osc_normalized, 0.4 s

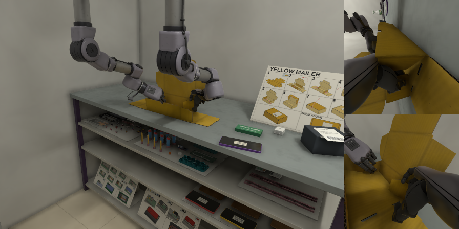R 423 -82 49, 12 47 -87, 74 55 39, 36, tips 15 13 111, 24 84 113, 5 43 74, -11 40 66, -27 37 60. L 417 116 23, 78 0 -63, 0 100 0, 0, tips 13 -40 123, 21 -54 126, 5 -49 124, -12 -43 55, -28 -40 50. Base. Camera -562 -643 406, 77 54 -34, 58 -81 3

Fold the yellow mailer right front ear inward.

[-0.316, -0.171, 0.264, -0.081, -0.058, 0.072, 0.29, 0.000, 0.000, 0.000, 0.000, -0.025, 0.003, 0.000, 0.000, 0.000, 0.000, 0.000, 0.000, 0.000, 0.000, 0.000, 0.000, 0.000, 0.000, 0.000, 0.000, 0.000, 1.00, 0.000, 0.000, 0.000, 0.000, 0.000, 0.000, 0.000, 0.000, 0.000, 0.000, 0.000, 0.000, 0.000, 0.000, 0.000, 0.000, -0.002, -0.001]
